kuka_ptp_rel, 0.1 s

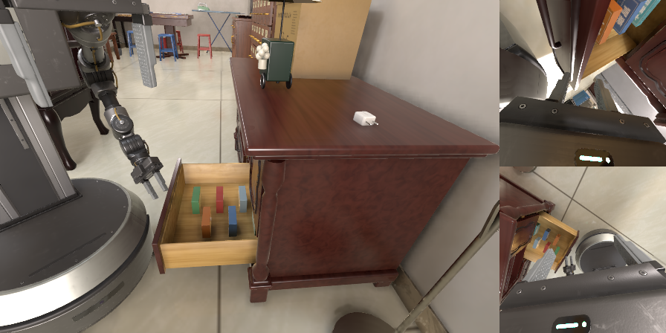R joints 133 -18 -121 76 -55 50 -172, 493 92 642, 0 0 -100, 0 -100 0, 110. L joints -57 12 -3 108 3 5 131, 162 296 167, 82 -9 -57, 53 50 69, 46. Torso joints 369. Camera 809 -21 720, -51 67 -55, 77 63 5

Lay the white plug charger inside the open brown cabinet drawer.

R: PTP_REL {A1 0.01, A2 0.07, A3 0.04, A4 0.10, A5 0.01, A6 -0.06, A7 0.03}
L: PTP_REL {A1 2.41, A2 -0.74, A3 -1.01, A4 2.56, A5 -0.23, A6 -4.87, A7 -1.63}
